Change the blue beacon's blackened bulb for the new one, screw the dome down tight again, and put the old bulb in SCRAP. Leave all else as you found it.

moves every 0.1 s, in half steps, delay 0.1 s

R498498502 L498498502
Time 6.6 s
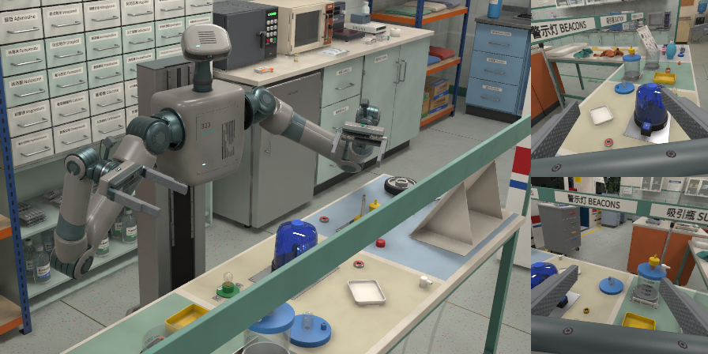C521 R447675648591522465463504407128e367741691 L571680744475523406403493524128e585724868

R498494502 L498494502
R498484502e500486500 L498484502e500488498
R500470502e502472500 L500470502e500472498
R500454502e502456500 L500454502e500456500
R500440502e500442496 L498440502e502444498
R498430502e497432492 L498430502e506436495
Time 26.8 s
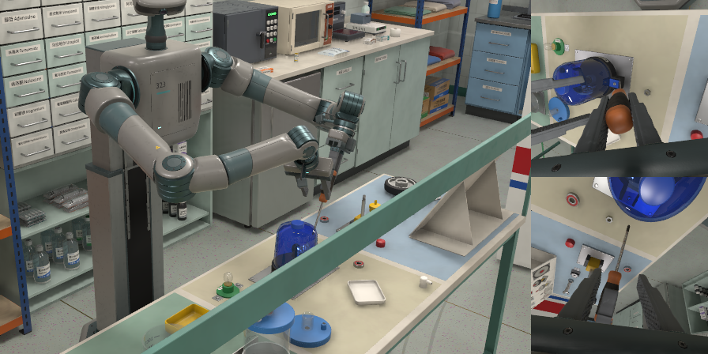C521 R540697716524580555405506532056e447659651 L549700730475589461535546582029e556674834

R398482375446438457500 L426488485507510489500
R396494373442434459500 L397484475511514487500
R396506371442432463500 L378480465512518483500
R396516369441432469500 L369478452514520483500e507474381
R394524369441430473500 L370478438516522482500e507454361
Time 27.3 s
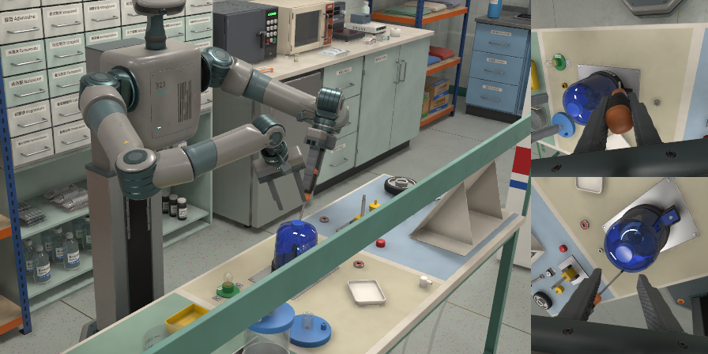C521 R521695692529590533408536483056e427652636 L533698727480593468545537581029e557673826

R394526369440430477500 L378480423516522482500e506428347
R394524371440430481500 L391480408516522482500e495420336
R392522371438430486500 L408482394516522482500e487404335
R392518371439430492500 L427482380517520484500e468412330
R396514377441432495500 L452484370517520484500
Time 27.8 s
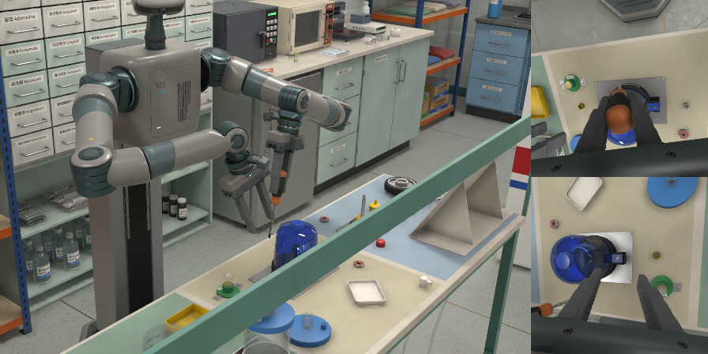C521 R500700666531594510434529431056e403648628 L511695710487598482560522577029e556660796

R405510388448438499500 L478484365517522484500e443418345
R423504409456448500500 L504488369517522484500e439416361
R442502433466462501500 L531490377515522485500e436422377
R462498459478476500500 L547498397513520487500e441442401
R480498480 L551508425511516489500
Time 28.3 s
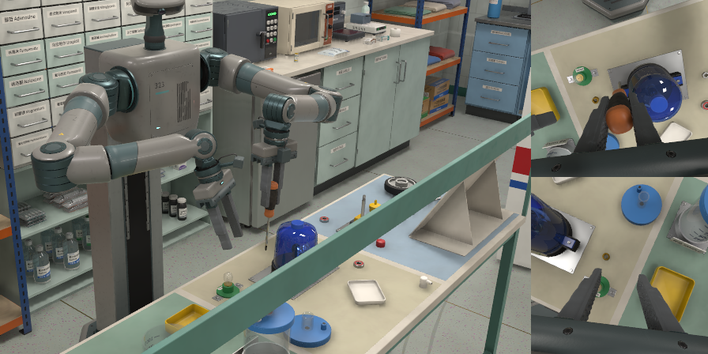C521 R483702647532594491465503406056e383644626 L508693684496600496572506569029e545644766

R491498495494494501500 L542518454507512493500
L528520477
L515516491
L506510499
hold
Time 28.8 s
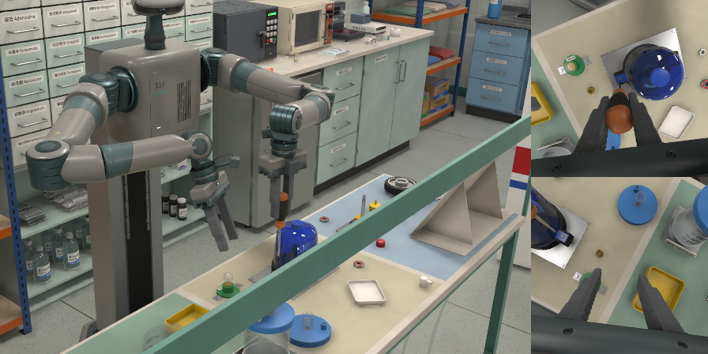C521 R482702645532594489469500405056e380643626 L514696676499600500577500564029e539640757

hold
hold
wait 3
R503498506 L503498506
hold
R503498506
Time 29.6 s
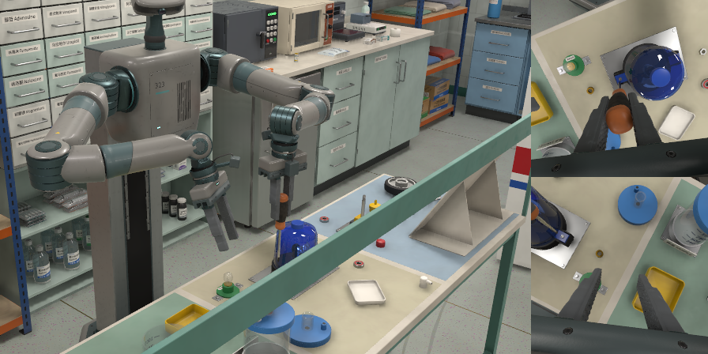C521 R482702645532594489469500405056e380643626 L514697676499600500577500564029e539640757

L501496506
hold
L498496504500500498500
hold
hold
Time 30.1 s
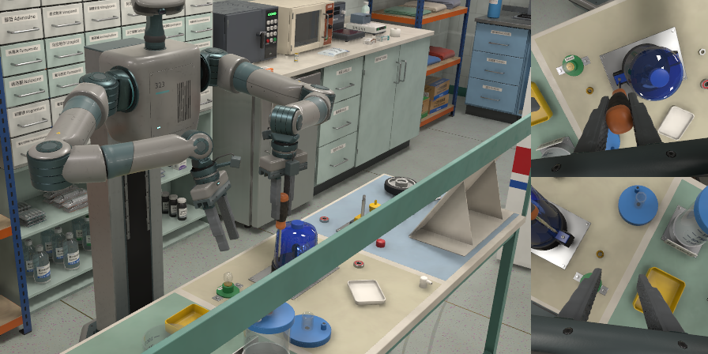C521 R482703646532594489469500405056e380643626 L515697676500600500577500564029e539640757

L500512502
L500534502
L500544502
L498540502
L500530502498500498500
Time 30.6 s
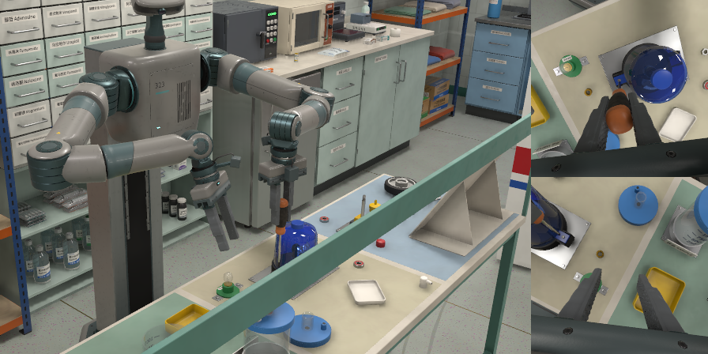C521 R482703646532594489469500405056e380643626 L515701676500600500577500564029e539642757

L498524502
L498520504498482500500
L500516502500456500500
L500512502500418500500
L500512502500384500500
